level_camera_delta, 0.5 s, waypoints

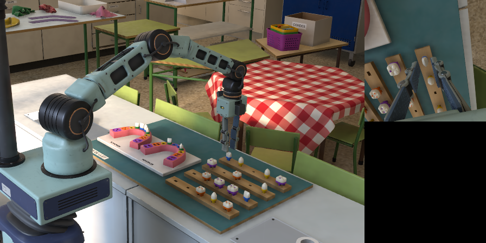R 188 795 1787, 0 100 0, 75 0 66, 28. Base. Camera 882, 1 37 93, 100 -2 0

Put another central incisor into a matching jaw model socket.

R500526500500498500500 B500500500
